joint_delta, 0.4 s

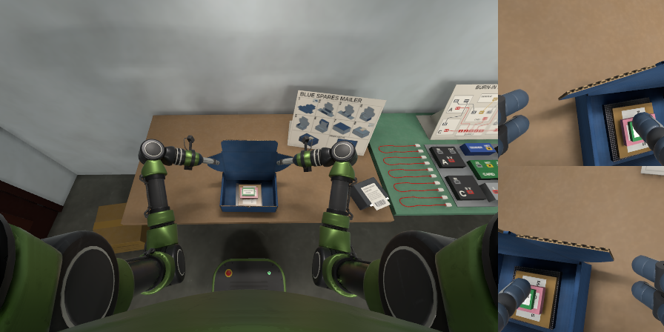R joints 13 2 106 61 -100 74, 534 -174 1043, 41 31 -86, 21 -95 -24, 83, tips 0 -51 145, 12 50 147, -12 49 147. L joints 14 3 105 61 -102 73, 536 180 1044, 40 -31 -87, -23 -95 23, 85, tips 0 51 146, 12 -51 147, -12 -50 147. Torso joints 781. Base. Head 0 60. Camera 99 0 1770, 50 0 -87, 0 -100 0

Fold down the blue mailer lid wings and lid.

R490597370521404398496t500503500i500499500m500499500 L492590376522417397493t500496500i500503500m500503500 B500500500
